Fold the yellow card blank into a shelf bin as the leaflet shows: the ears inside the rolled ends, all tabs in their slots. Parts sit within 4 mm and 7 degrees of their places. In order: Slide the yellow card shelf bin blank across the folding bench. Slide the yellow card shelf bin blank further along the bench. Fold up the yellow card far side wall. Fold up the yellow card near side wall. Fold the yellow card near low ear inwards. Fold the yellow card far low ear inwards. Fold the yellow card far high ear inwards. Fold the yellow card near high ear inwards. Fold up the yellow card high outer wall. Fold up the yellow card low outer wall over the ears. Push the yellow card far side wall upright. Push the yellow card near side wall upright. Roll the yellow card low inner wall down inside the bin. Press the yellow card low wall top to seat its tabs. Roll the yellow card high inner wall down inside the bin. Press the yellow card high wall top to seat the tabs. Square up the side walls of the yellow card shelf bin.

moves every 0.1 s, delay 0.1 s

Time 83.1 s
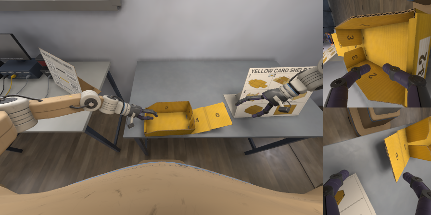C558 R609622323455589502415456528102t500439646i500558646e631539271 L488637321578562508438578503021t500518645i500480646e392569286 E500557

R507551499510483497500t500502500i500501500 L501512499500500499500t500506502
R493550499509484497500t500503499 Lt500510503
R483540499508487497500i500507499 Lt500512503
R478523499506491498500t500501499 Lt500514504
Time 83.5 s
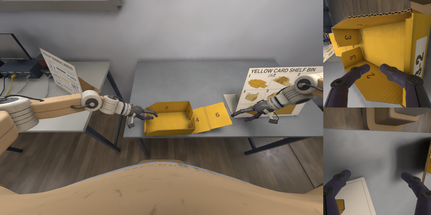C558 R612643323458591503409458501098t500441647i500556647e628548275 L488638322577563508436577503018t500513644i500479647e392569287 E500557

R483510499504495499500 L503508498t500516504
R492502499502498499500 L503507498t500517504
Lt500517503
Lt500516503
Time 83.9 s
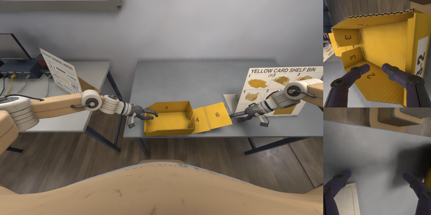C558 R606648323459591504409459493099t500442646i500558646e628551274 L488637322577564508436577503023t500518646i500479647e393569287 E500557

Lt500516502
L500509499
Lt500515502
hold
hold
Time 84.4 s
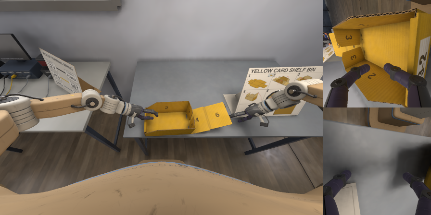C558 R606648323459591505409459493099t500442646i500558646e628551274 L488637322577564508436577503026t500521646i500479647e393569287 E500557

R498498500
hold
Lt500515502
R499499500
hold
R496493501500500501500
R488480505500499504500
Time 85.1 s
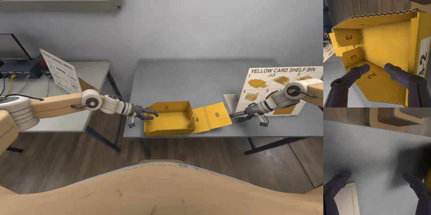C558 R606648323459591505409459493099t500442646i500558646e627551275 L488637322577563508436577503026t500522646i500479647e393569287 E500557

R482470508500499507500
R479466509499499508500
R478467508499499509500t500506500i500490500
R476474504499499509500i500489500
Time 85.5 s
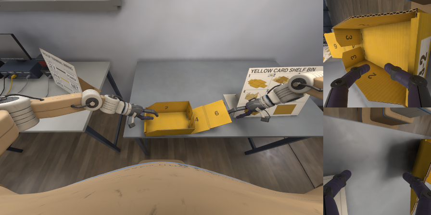C558 R600638326452587504413452492099t500442646i500558646e628548275 L488637322577563508436577503027t500522646i500479647e393569287 E500557

R475481500500499509500i500495500
R475484498500499508500i500497500
R473484498500500507500t500501500i500498500
R472485498499500504500t500502500
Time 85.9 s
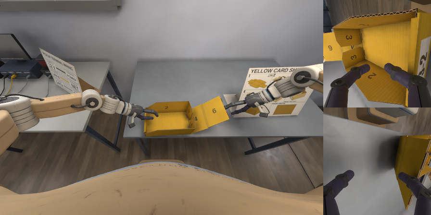C558 R590629327441581503419442491085t500448646i500549646e628546275 L488637322577563508436577503027t500522646i500479647e393569287 E500557

R473485498t500504500
R473485498t500505500i500492500 Lt500514503
R468485497t500513500i500480498
R458485497t500501500i500502500e498497503
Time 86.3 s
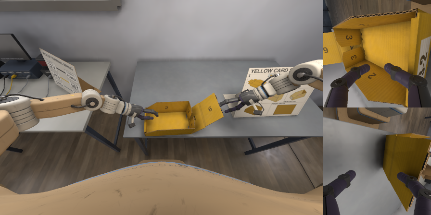C558 R578623326439579502421439492077t500451646i500545646e629546274 L488637322577563508436577503027t500522646i500479647e393569287 E500557

R448487497e493499510 Lt500513502
R445492497i500513501e489504513
R445496497501500499500i500508500e485506518 Lt500512501
R449501496501500496500i500505500e481505522
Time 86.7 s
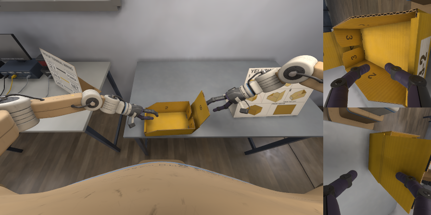C558 R559618325439579502421439492075t500453646i500545647e627546277 L488637322577563508436577503027t500523647i500479647e393569287 E500557

R454506497501501492500 Lt500512501
R460515497501501489500
R465523498501501486500
R474529498501501483500
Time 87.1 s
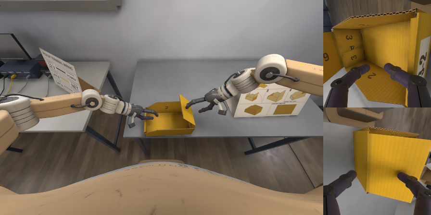C558 R540621324447585503415447492078t500453646i500547647e616548288 L488637322577564508436577503026t500521646i500479647e393569287 E500557

R485532498501501481500t500505500i500496500
R498529498501501482500
R505526498501501483500t500500501
R506523499501501484500t500498500i500495500
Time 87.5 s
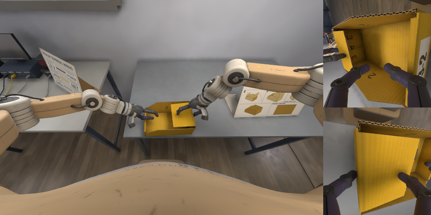C558 R534634323469595505405470493076t500455646i500548647e601551297 L489637322577563508436577503026t500521646i500479647e393569287 E500557

R504521499501501485500t500504500i500494500
R503519500501501487500t500508499i500492500
R503517500501501489500t500508500i500492500
R504514500501501491500t500507500i500491500
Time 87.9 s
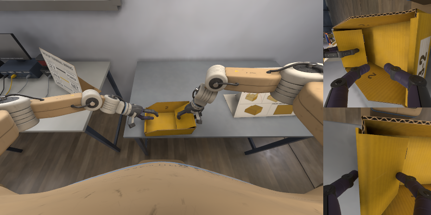C558 R536643323489599506401490494068t500459646i500543646e589553301 L489637322577563508436577503026t500521646i500479647e393569287 E500557

R504510500501501493500t500507500i500491500
R504507500501500494500t500507499i500491499
R503506500501500495500t500506499i500491499
R503505499500500496500t500506499i500492499
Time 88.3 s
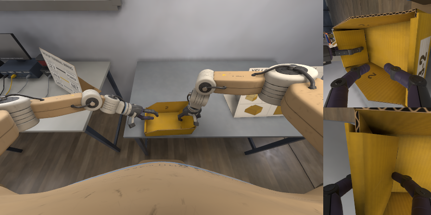C558 R538649323500600507400501495050t500468646i500534646e582555302 L489637322577563508437577503026t500521646i500479647e393569287 E500557

R502504499500501497500t500505500i500493500 Lt500514502
R502502499500500497500t500505500i500494500
Rt500505500i500493500
R501500500500500499500t500506499i500492499
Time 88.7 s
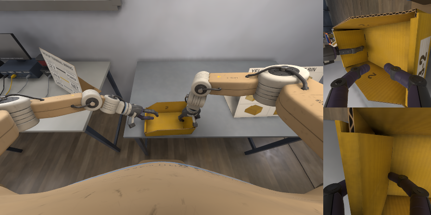C558 R539650323505600507400506495036t500474645i500527646e579556303 L489637322577563508437577503026t500521646i500479647e393569287 E500557

Rt500506499i500490498
R501499499t500507499i500489498
R502499499500500502500t500507499i500488497
R504499499500499509500t500508498i500486496
